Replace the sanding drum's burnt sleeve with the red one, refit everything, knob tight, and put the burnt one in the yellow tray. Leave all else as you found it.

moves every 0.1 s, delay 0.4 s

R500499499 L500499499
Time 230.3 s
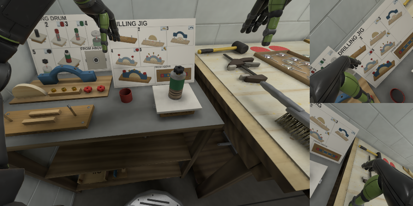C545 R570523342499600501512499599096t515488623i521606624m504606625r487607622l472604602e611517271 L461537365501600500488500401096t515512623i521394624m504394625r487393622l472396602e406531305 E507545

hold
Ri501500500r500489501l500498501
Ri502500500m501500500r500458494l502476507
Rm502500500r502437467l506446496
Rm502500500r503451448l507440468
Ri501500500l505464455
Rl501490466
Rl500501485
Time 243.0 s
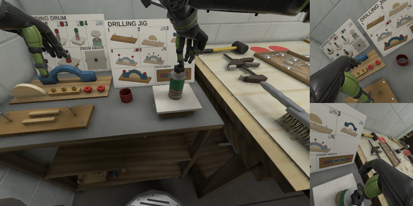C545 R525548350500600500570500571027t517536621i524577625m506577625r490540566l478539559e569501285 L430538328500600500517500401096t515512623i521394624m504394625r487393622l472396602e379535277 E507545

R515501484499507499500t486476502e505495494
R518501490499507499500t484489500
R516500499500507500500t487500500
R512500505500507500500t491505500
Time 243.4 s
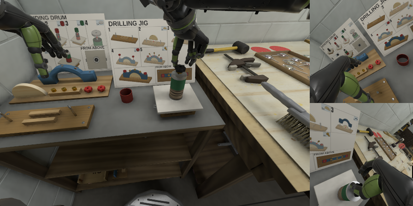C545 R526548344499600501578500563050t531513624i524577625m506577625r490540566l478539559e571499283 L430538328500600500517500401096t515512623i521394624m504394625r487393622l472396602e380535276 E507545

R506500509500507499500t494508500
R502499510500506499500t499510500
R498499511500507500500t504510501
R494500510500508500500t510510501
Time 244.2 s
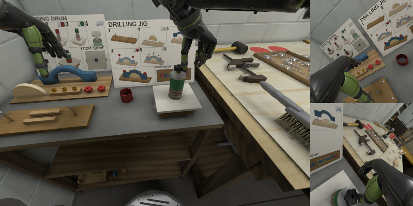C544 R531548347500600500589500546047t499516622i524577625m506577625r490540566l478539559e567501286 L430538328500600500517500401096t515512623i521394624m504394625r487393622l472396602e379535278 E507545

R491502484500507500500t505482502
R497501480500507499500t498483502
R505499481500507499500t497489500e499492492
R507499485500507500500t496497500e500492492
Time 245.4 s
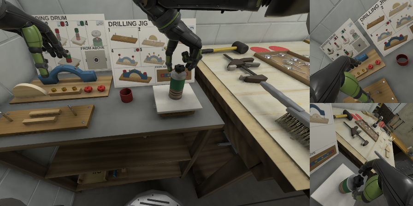C545 R521548341500600500597500525049t515514624i524577625m506577625r490540566l478539559e556500286 L430538328500600500517500401096t515512623i521394624m504394625r487393622l472396602e380535277 E507545

Rt500511500i500488500m501488500
Rt500512500
Rt500512500i500488500m500488500
Rt500499500i499500500
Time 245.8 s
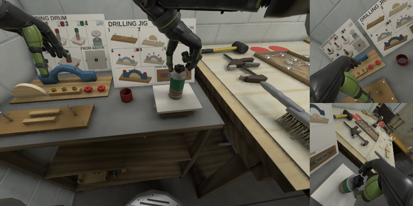C545 R522548341500600501597500525047t515516625i524577625m506577625r490540566l478539559e556500286 L430538328500600500517500401096t515512623i521394624m504394625r487393622l472396602e380535277 E507545

Rt501505499i499497499m500498499r500500499
Rt501511497i499494498m500497498r500500497l501500498
Rt501514496i499493498m500496497
Rr500500497l501500497
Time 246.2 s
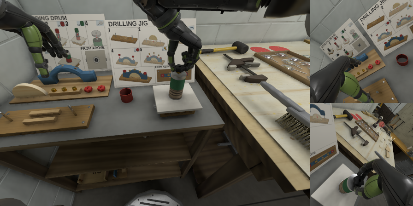C545 R522548341500600501597500525029t515523625i524568626m506566626r490540566l478539559e556500286 L430538328500600500517500401096t515512623i521394624m504394625r487393622l472396602e380535277 E507545

R501499499500490500500t501514497i499491498m500493498r500500497e504493493
R502499499500472500500r500500497l500500498e518486486
R502499499500459501500r500500497l500500498
R502499499499455501500t501515496r500500497l500500498
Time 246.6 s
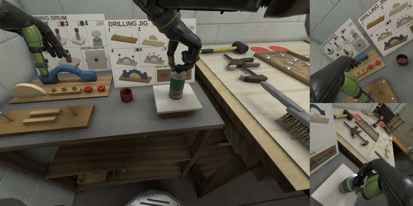C545 R522548341500600500597500525027t515525624i524568625m507567625r490540563l479539557e556500286 L430538328500600500517500401096t515512623i521394624m504394625r487393622l472396602e380535277 E507545

R502499500499455500500m499493497l500501498
R501500500500455500500i498491498r500501498l500501498
R501500500500454501500t502515496l500501498
R501500500500454501500
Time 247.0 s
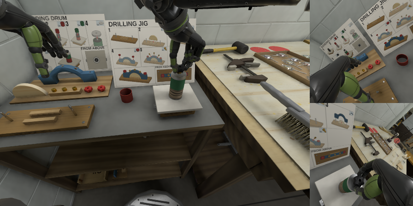C544 R522548341500600500571500570027t515525624i524568626m507566625r490540559l479540554e569497281 L431538328500600500517500401096t515512623i521394624m504394625r487393622l472396602e380535277 E507545

R501500500500455501500m500493498r499501499l500501499
R501500500500455501500
R500500500500454500500
R500500500500454500500i499490498r500501499
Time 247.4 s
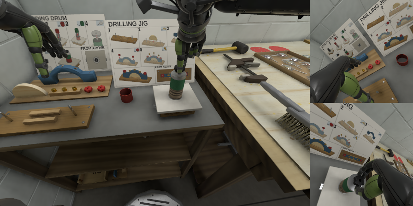C545 R522548342500600500511500599027t515525624i524568626m506566625r490541558l478541552e587503280 L430538328500600500517500401096t515512623i521394624m504394625r487393622l472396602e380535277 E507545

R500499500500465501500
R501497499500483501500
hold
hold
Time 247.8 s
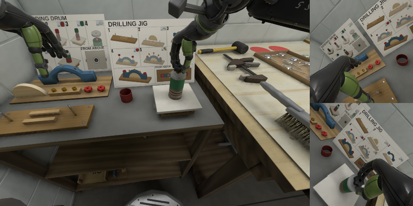C545 R522547342500600500446500584027t515525624i524568626m506566625r490542557l478542551e599516283 L430538328500600500517500401096t515512623i521394624m504394625r487393622l472396602e379535277 E507545

R501498499
hold
hold
R505489499500501500500 L513500501
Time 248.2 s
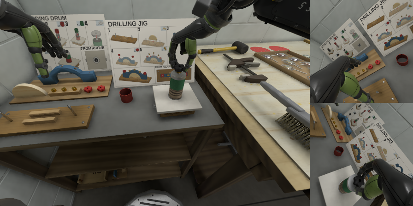C545 R522547342500600501434499575027t515525624i524568626m506566625r490542556l478542551e600519284 L430538328500600500517500401096t515512623i521394624m504394625r487393622l472396602e380535277 E507545

R512481500500503500500e501491493 L527501503e510486510
R528484501500506500500e510494488 L539501504e515476512
R542492502500509500500e519501484 L545501504500499500500e520474516
R548496503500510500500e521504483 L548502505e524474517
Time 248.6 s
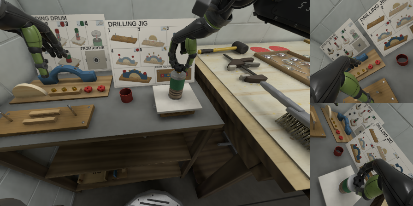C545 R522545342500600500435500576027t515525624i524568626m506566625r490542556l478542551e600518284 L432538328500600500517500401096t515512623i521394624m504394625r487393622l472396602e381534278 E507545

R547497504500511500500 L548503506e528476519
R546496503500511500500 L546503506501499499500e531478520
R546496503500511499500 L546503506e533476517
R546496503500511499500 L546502506500499500500e536476515
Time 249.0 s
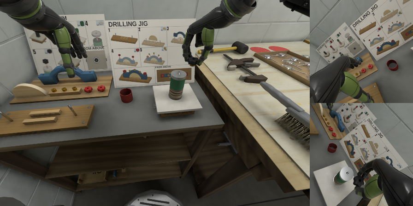C545 R537541344500600500444500583027t515525624i524568626m506566625r490542556l478542551e606518277 L450539331500600500518500402096t515512623i521394624m504394625r487393622l472396602e389524285 E507545

R546496503500511500500 L546502505500499500500e539481517
R547496503500511500500 L547503505e540487518
R546496503500510500500 L547503506501499499500e541489517
R545497503500510499500 L546502506
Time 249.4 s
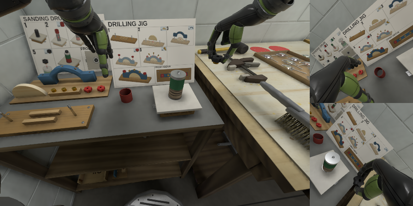C545 R557540345500600500458500591027t515525624i524568626m506566625r490542556l478542551e614520270 L470541334500600500519500402096t515512623i521394624m504394625r487393622l472396602e403513292 E507545

R545496503500511499500 L545502506501499500500
R545496503500511499500 L545503506500499500500
R543496503500510500500 L545503506
R534497502500508500500 L545502506501499499500e545497505
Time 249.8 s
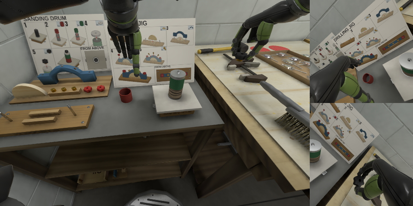C545 R577539347500600500473500596027t515525624i524568626m506566625r490542556l478542551e618522264 L490542337500600500521500402096t515512623i521394624m504394625r487393622l472396602e421508300 E507545

R524497502500506499500 L542502506e544498503
R511497500t501515497r500501499l500500499 L534501504e536500501
L524501503
R498499499 L511500501
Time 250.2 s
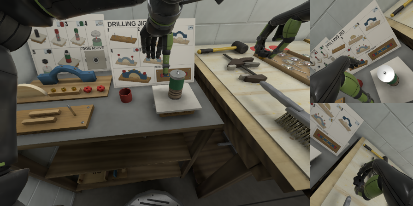C545 R595538349499600500487500599027t515525624i524568626m506566625r490542556l478542551e621524261 L510544340500600500522500402096t515512623i521394624m504394625r487393622l472396602e440506304 E507545

hold
hold
L499499499500499500500
hold
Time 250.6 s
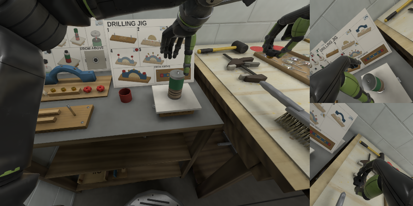C545 R599538349500600500490500599027t514524625i524567626m506566625r490543555l478542551e621524261 L521544342500600500522500403096t515512623i521394624m504394625r487393622l472396602e451507304 E507545

R498498499 L499499499500500500500
hold
R497498500
hold
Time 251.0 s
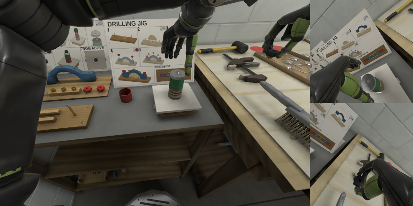C545 R599538349500600500490500599027t514525625i524567626m506566625r490543555l478542550e621524261 L522544342500600500523500403096t515512623i521394624m504394625r487393622l472396602e452507304 E507545

hold
hold
L498510496t500489501i500511501m500512500r500512500l500509504
L498520494
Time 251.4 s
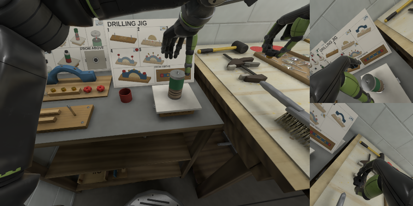C545 R598538349500600500490500599027t514525625i524567626m506566625r490543555l478542550e621524262 L521544342500600500523500403096t515512623i521394624m504394625r487393622l472396602e452507304 E507545

L497525496t500487501i500513500m500512500r500511500l500506503
L498523497t500488500i500511500m500512500r500512500l501508503
L498518498t500488500i500512500m500512500r500512500l501519503
L499511499t500489500i500512500m500512500r500512500l500518502
L499504499t500489500i500512500m500512500r500512500l500513500
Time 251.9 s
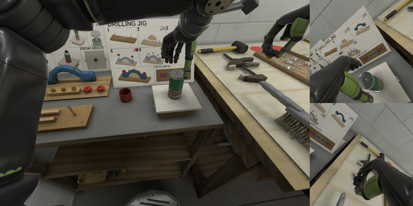C545 R598538349500600500490500599027t514525625i524567626m506566625r490543555l478542550e621524262 L521550341500600500523500403082t515502624i521405625m504405625r488404622l472404606e450509306 E507545

Lt500490500i500511500m500512500r500512500l500504500
Lt500491500i500499500m500500499r500505500l500503500
Lt500496499i500503499m500501499r500502500l500501500
R499498498 Lt501488498i500508499m500503499
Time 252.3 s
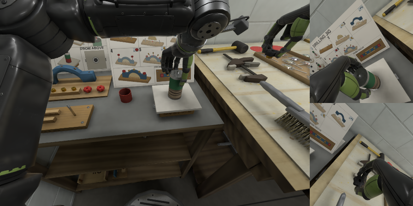C545 R598538349500600500490500599027t514525625i524567626m506566625r490543555l478542550e621524261 L521557340500600500523500403052t515487625i521420625m504420625r488419622l472423609e450512307 E507545

L499498499t501484497i499513498m500508499l500499500
L499495499
L499488499t501481496i499515497m500510498r500503500l500503500e501493496
L499480499i500515498
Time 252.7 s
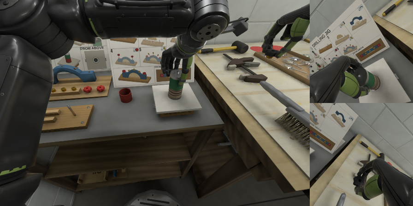C545 R598538349500600500490500599027t514525625i524567626m506566625r490543555l478542550e621524261 L521557340500600500523500403047t515483625i521421625m504421625r488427622l472426609e450512307 E507545

L499471499i500514498m501509498r500503500
L498465498
L494465493
L488471486
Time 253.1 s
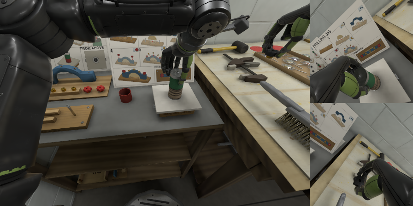C545 R598538349500600500490500599027t514525625i524567626m506566625r490543555l478542550e621524261 L521555340500600500523500403044t515482624i521423625m503423626r488429622l472427609e450509306 E507545

L479482477e481483486
L473495469e472481483
L473508468e472489489
L479519474e478500497
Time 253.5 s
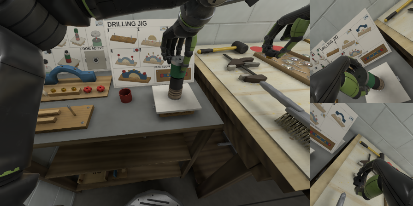C545 R598538349500600500490500599027t514525625i524567626m506566625r490543555l478542550e621524261 L520541338500600500523500403044t515483624i522423626m504424626r488431622l472429609e449505303 E507545

L488531485499500500500e488508505
L496540495e497512510
L499544499
L499543499
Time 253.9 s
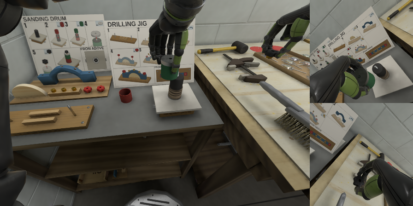C544 R598538349500600500490500599027t514524625i524567626m506566625r490543555l478542550e621524262 L510541327500600501523501403044t515483624i522424626m504424626r488431622l472429609e438500298 E507545

L499533498
L499523498
L499516499
L499511499
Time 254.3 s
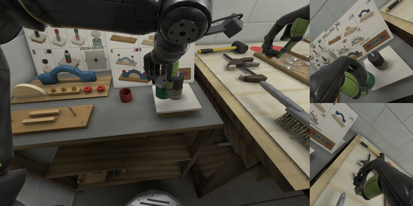C545 R598538349500600500490500599027t514525625i524567626m506566625r490543555l478542550e621524262 L508559324500600500523500403044t515483624i522424626m504424626r488431622l472429609e437506303 E507545

L499505499
hold
hold
Lt501490498i499506499m500504499
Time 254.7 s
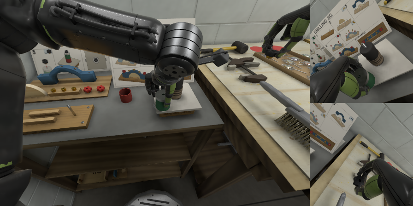C545 R598538349500600500490500599027t514525625i524567626m506566625r490543555l478542550e621524261 L508569324500600500523500403044t515483624i522424626m504424626r488431622l472429609e438509305 E507545

Lt500501500i500501500m500501500
L499497499t500502500i500498500m500498500r500498500l500498500
L499494499t500503500i500496500m500496500r500495500l500495500
L499485499t500509500i500490500m500489500r500484500l500485500
L498475499t500510500i500489500m500489500r500483500l500483500e497489492
L498464500t500507500i500493500m500493500r500487500e496485489
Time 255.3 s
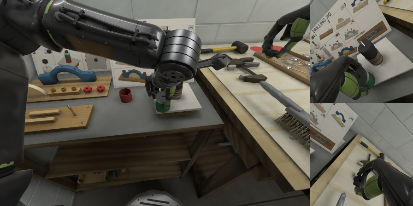C545 R598538349500600500490500599027t514524625i524567626m506566625r490543555l478542550e621524262 L508569324500600500523500403047t515485624i522423626m504423626r488431622l472429609e438509305 E507545

L500458502t500502500e499486488
L507462509i499500500e507490492
L515471518
L522484527
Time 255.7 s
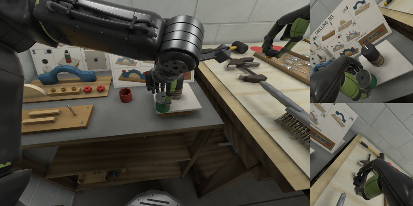C545 R598538349500600500490500599027t514525625i524567626m506566625r490543555l478542550e621524261 L508562324500600500523500403067t515494624i522412626m504412626r488414622l472411609e437505302 E507545

L525497531
L521513526
L514526518
Rt503516496m500494498 L506535508e507513510
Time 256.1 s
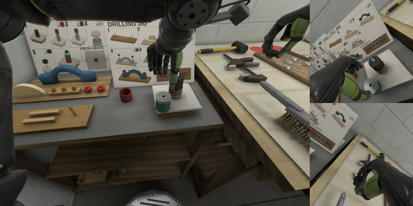C544 R598538349500600500490500599027t514524625i524567626m506566625r490543555l478542550e621524262 L513547330500600500523500403069t515495624i521411626m504411626r488411622l472410609e443503301 E507545

L501538501e502512509
L498533499e500512508
L498523499e500510506
L499511499
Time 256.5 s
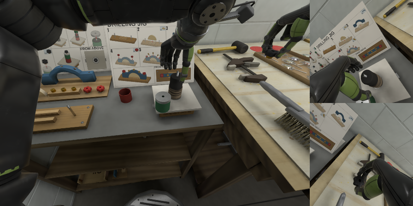C545 R598538349500600500490500599027t514525625i524567626m506566625r490543555l478542550e621524261 L521555340500600499523499403069t515495624i521411626m504411626r488411622l472410609e450508305 E507545

hold
hold
Rt501515496i499490497
hold
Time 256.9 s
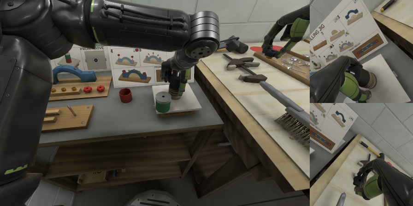C545 R598538349500600500490500599027t515525625i524568626m507566625r490543555l478542550e621524261 L521567340500600500523500403069t515495624i521411626m504411626r488411622l472410609e450512308 E507545

hold
L498499499
hold
L498499500
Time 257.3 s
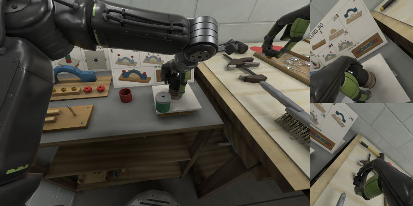C545 R598538349500600500490500599027t515524624i524567626m507566625r490543555l478542550e621524261 L521568340500600500523500403069t515495624i521411626m504411626r488411622l472410609e450512308 E507545

hold
hold
hold
Lt500488500i500511500m500512500r500511500l500512500
